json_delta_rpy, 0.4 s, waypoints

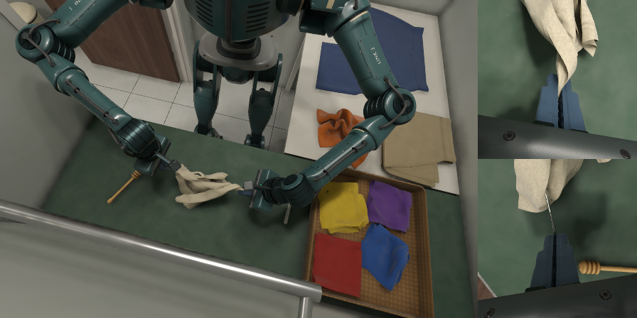R 453 -156 869, 1 0 -100, 99 -16 1, 1. L 486 107 871, -8 -57 -82, -99 12 1, 2. Base. Camera 638 89 1530, -36 -2 -93, -17 99 5

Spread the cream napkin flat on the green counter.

{"right": {"position": {"x": 0.0, "y": -0.3, "z": 0.0}, "rotation": {"roll": -0.1, "pitch": 0.0, "yaw": 0.0}, "grip": 0.00}, "left": {"position": {"x": 3.3, "y": 10.3, "z": 0.8}, "grip": 0.00}, "base": {"forward": 0.0, "left": -0.1, "turn_left": 0.0}}
